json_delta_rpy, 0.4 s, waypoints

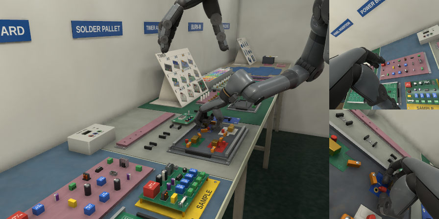R 436 -280 16, 1 0 -100, 91 -41 1, 10, tips 17 28 107, 26 64 109, 6 44 74, -13 40 67. L 533 140 363, 0 0 -100, -100 0 0, 96, tips 17 13 122, 29 -106 123, 6 -107 125, -18 -107 121. Base. Camera 582 706 401, 2 -96 -30, -100 -2 -1

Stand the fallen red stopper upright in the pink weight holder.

{"right": {"position": {"x": -1.1, "y": 0.3, "z": -3.0}, "rotation": {"roll": 0.6, "pitch": 0.5, "yaw": 0.0}, "grip": 0.04, "thumb": {"thumb_x": 0.0, "thumb_y": 4.0, "thumb_z": 0.0}, "index": {"index_x": 0.0, "index_y": -5.0, "index_z": 0.0}, "middle": {"middle_x": 0.0, "middle_y": -0.2, "middle_z": 0.6}, "ring": {"ring_x": 0.0, "ring_y": -0.3, "ring_z": -0.3}}, "left": {"position": {"x": 0.9, "y": -0.5, "z": -0.2}, "rotation": {"roll": 0.0, "pitch": 0.1, "yaw": 0.0}}}
